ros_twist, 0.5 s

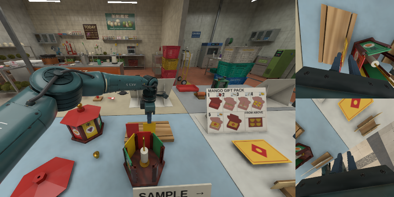R 270 -423 317, 0 0 -100, -39 -92 0, 16. L 536 -33 167, 0 0 -100, -100 0 0, 23. Base. Camera 120 -5 527, 87 -4 -48, -5 -100 0

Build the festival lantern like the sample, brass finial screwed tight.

right_twist: {linear: {x: 0.000, y: 0.000, z: 0.000}, angular: {x: 0.00, y: 0.00, z: 0.00}}
right_gripper: {position: 0.016}
left_twist: {linear: {x: 0.003, y: 0.000, z: -0.073}, angular: {x: 0.02, y: 0.00, z: -0.02}}
left_gripper: {position: 0.015}
cmd_vel: {linear: {x: 0.000, y: 0.000}, angular: {z: 0.000}}
